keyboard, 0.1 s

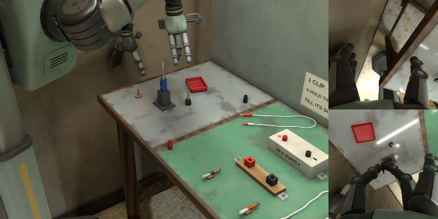R 30 604 1304, 7 100 -6, 15 -7 -99, 2, tips 0 -12 145, 23 94 136, 0 8 147, -23 94 136. L -172 749 1490, 0 100 0, 80 0 -60, 126, tips 0 76 145, 23 -74 147, 0 -74 147, -23 -74 147. Camera 1571, -2 54 84, 100 3 0

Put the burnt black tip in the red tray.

R> d12 f14 w11 l2 x2
